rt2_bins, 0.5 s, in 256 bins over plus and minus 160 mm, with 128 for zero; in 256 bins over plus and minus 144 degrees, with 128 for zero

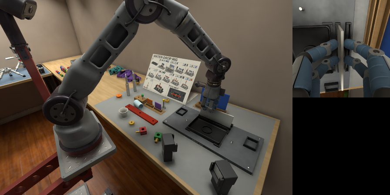R 897 -236 858, 13 2 -99, 98 16 13, 9, tips 18 -13 145, 18 12 146, -18 11 145, -18 -12 145. Base. Camera 306 -517 1291, 48 71 -52, 81 -59 -6

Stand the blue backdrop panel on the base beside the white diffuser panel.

0 130 129 149 128 128 128 224 128 129 128 128 128 128 128 127 128 128 128 128 128 128 128
